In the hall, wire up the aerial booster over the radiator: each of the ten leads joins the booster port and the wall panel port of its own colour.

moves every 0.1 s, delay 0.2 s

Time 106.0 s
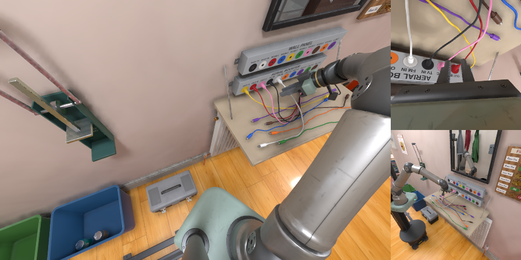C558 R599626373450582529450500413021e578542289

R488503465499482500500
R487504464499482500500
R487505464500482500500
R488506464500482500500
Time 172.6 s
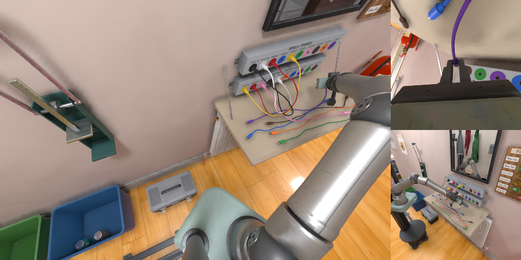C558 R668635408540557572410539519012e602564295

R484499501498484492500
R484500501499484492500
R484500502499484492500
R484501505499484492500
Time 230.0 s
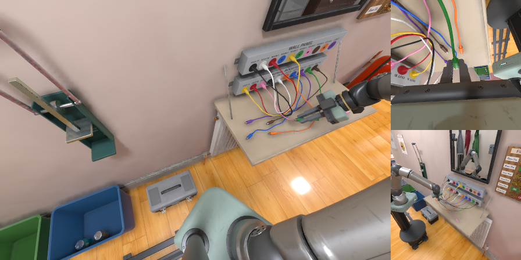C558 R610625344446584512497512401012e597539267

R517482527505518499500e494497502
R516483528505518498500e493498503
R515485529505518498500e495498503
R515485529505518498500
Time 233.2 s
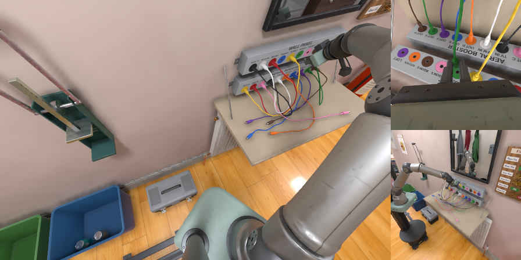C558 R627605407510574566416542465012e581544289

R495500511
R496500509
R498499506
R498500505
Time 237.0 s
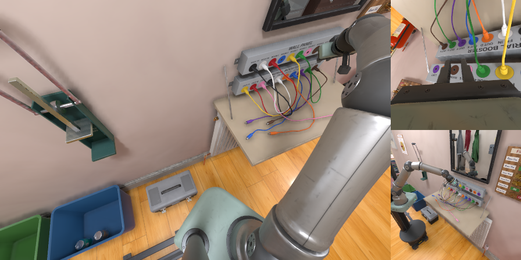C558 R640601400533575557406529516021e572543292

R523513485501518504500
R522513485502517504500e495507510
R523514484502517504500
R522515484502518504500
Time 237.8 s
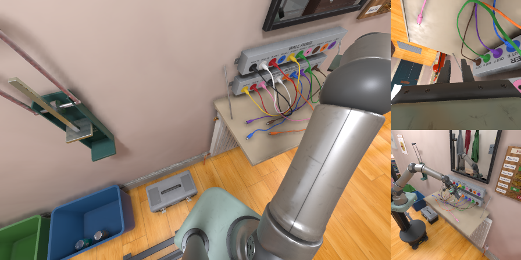C558 R661613386550578538425516564021e570549300

R522518484503518503500
R521519484503518503500
R522520483503517504500
R523521483503517503500
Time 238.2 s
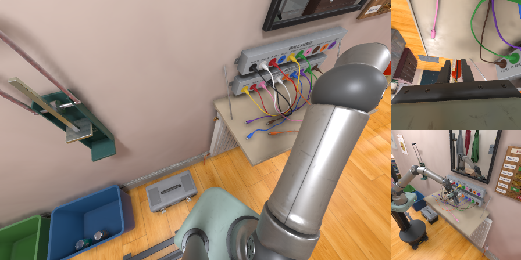C558 R671621379554580528444509583021e572555305

R523522483503517503500
R521523485503516503500
R520521486503514502500
R515518490502510501500
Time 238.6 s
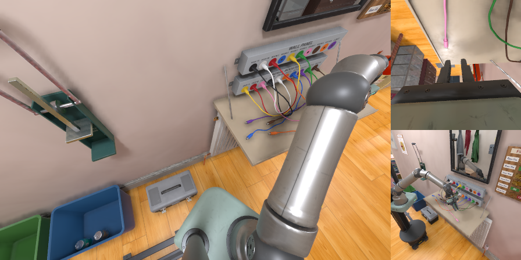C558 R681631372556581517467503594021e577563309

R512515493501507501500
R508510496501505501500
hold
R500501499
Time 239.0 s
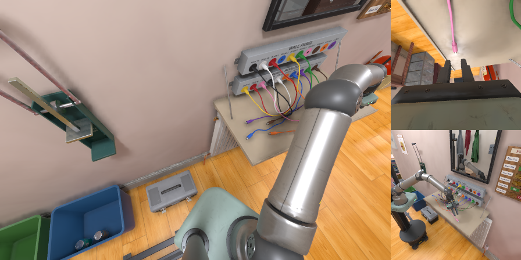C558 R686637368556582512479500598021e581569311

hold
hold
R502505501500499500500
R504511502
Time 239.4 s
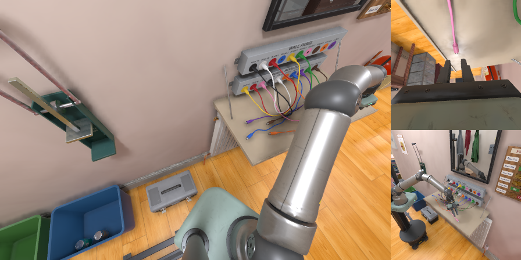C558 R686638368556582512479500598021e581569311

R508517502500498500500
R509520503500497500500
R507521502500497500500
R503520501
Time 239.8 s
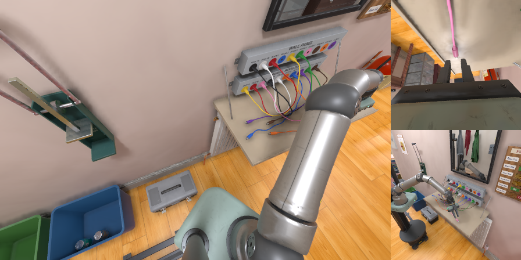C558 R689644369555582514476500597021e584573312

R500515500
R499511500
hold
R500501500
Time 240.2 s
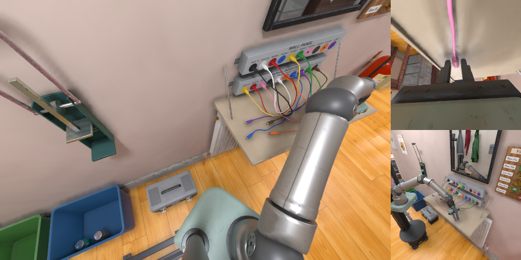C558 R690651369555582514475500597021e586576313

R500501500500500500479
hold
hold
hold
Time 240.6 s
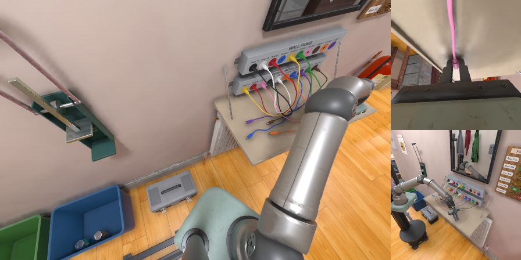C558 R690651369555582515475500597013e586576313

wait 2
R499494502499498500500
R498485503499496499500
R495478504498492498500
R491477506497489497500
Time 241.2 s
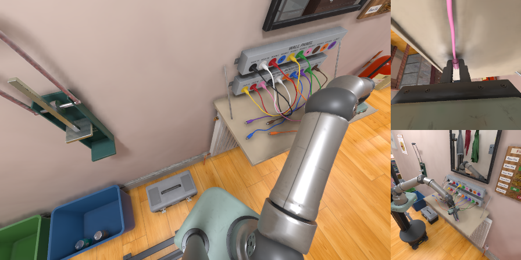C558 R689648370556582515472501596012e585574312

R488476509496486496500
R486478510495484496500
R485480511495483496500
R484482511496483496500
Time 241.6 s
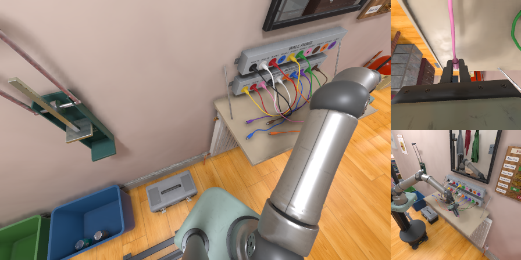C558 R684638373556580522453508588012e582565309

R484482511496483495500
R484484511496483495500
R484485512496483495500
R484485512497483495500
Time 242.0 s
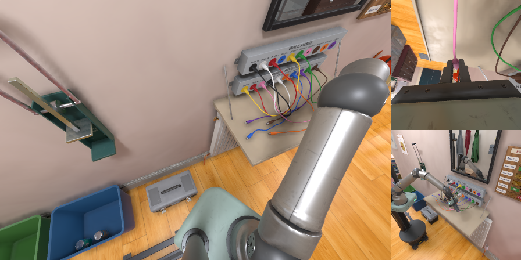C558 R677630378555577532433518572012e579557304

R483485511497483495500
R482485512497483495500
R482486512497483495500
R483486512497483495500
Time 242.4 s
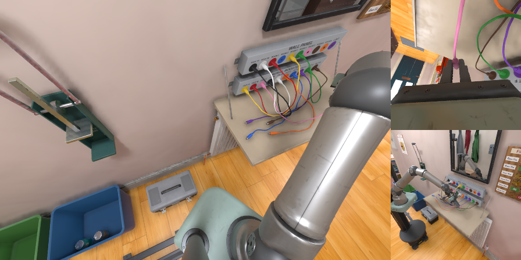C558 R669624383551575542419527551012e579551298

R483487512497483495500
R483487512497483495500e502492490
R482486513498483495500
R482487513498483494500
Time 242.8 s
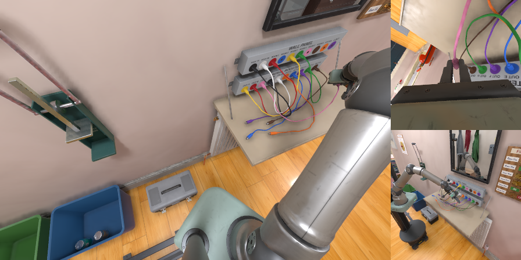C558 R662618389545573551411536527012e580547293

R482487513498483494500
R481487514498483494500
R481487515499483494500
R481487516499483494500
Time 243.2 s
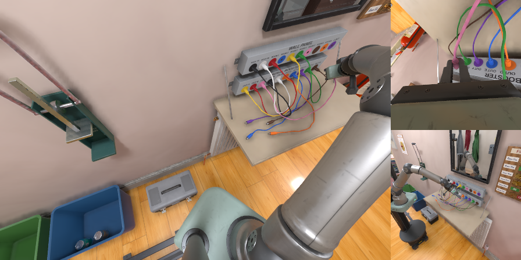C558 R654612394537571560411545502012e582544289

R481487517499483494500
R481489519499484494500
R484491519500486495500
R485493519501488496500
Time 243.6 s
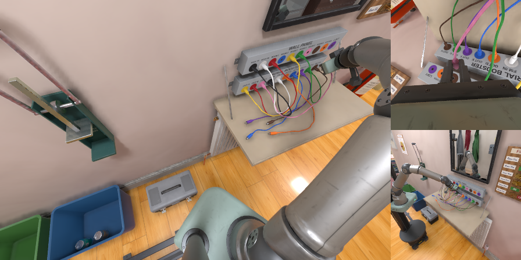C558 R645607402528569567418553480012e585544286

R489496517501491497500
R491499514500493498500
R496499508
hold
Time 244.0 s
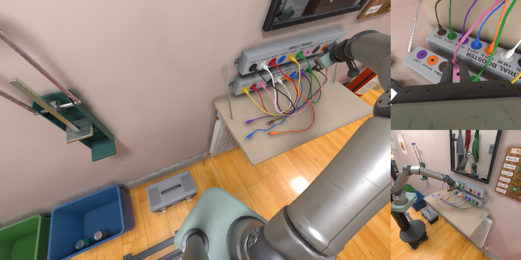C558 R640604409521567571424557468012e588547288

hold
R500501500
R499500501
R498501505
R496501508500500499500
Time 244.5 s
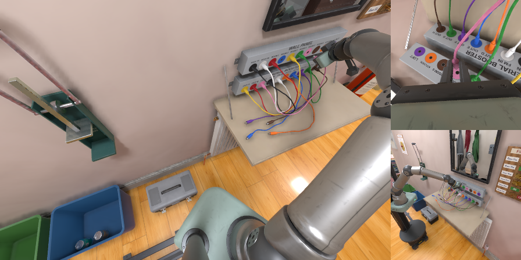C558 R639604410520567571424557468012e588547289

R495501511
R495499512
R496500511
R496500509
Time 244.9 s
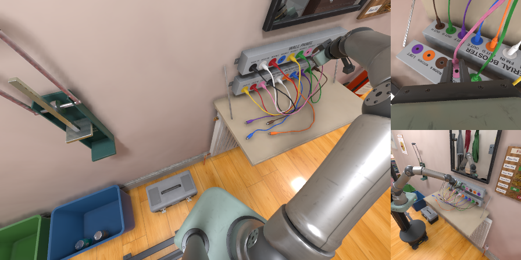C558 R637605414521567571425558468012e587550292

R497500507
R498500506
R498500505
R497499504
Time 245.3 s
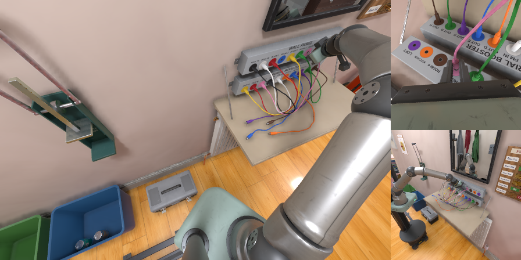C558 R636605418521567571425558468012e586552295

R496499505
R494500508
R493500510
R492501511
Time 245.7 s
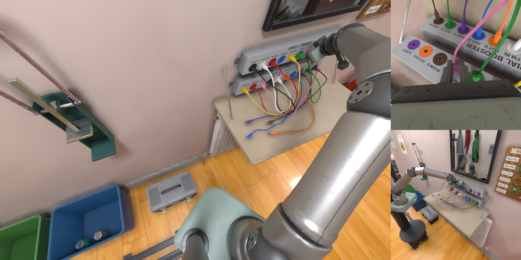C558 R635605419522567571425558468012e585552297

R490501513
R489501514
R489501513
R490501511
